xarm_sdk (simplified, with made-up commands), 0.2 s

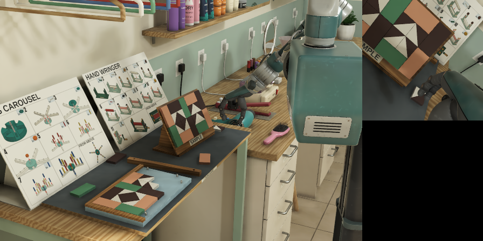R 247 -598 953, 6 -1 -100, 94 -33 6, 47, tips 15 16 124, 24 77 125, 6 78 125, -10 40 66, -21 39 60. Base. Camera 245 1249 1609, 10 -93 -34, -99 -11 1
arm.set_servo_cartesian([247.2, -598.5, 952.6, 176.8, -0.5, 70.6])
arm.set_gripper_position(418)
arm.move_thumb(15.3, 15.6, 124.2)
arm.move_index(23.7, 77.5, 125.2)
arm.move_middle(6.1, 78.3, 125.0)
arm.move_ring(-10.2, 40.2, 65.9)
arm.move_little(-21.2, 38.9, 59.7)
base.move(0.0, 0.0, 0.0)

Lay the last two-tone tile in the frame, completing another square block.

arm.set_servo_cartesian([280.9, -624.7, 949.4, 178.7, -0.3, 70.2])
arm.set_gripper_position(422)
arm.move_thumb(14.8, 15.2, 124.3)
arm.move_ring(-10.3, 40.4, 65.4)
arm.move_little(-20.9, 38.9, 59.8)
